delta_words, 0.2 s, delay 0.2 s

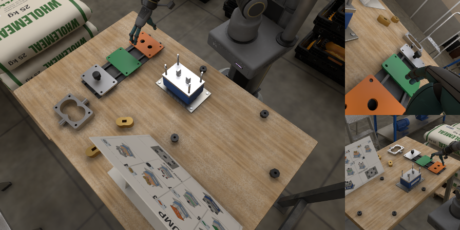R -133 678 705, -2 100 -2, -70 -2 -71, 81, tips 13 -18 99, 18 97 100, 3 97 101. Base. Camera 1603, -2 90 44, 100 2 0

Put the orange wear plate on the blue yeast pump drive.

R down 32 away 3 ccw 1t500500500i500499500m500500500
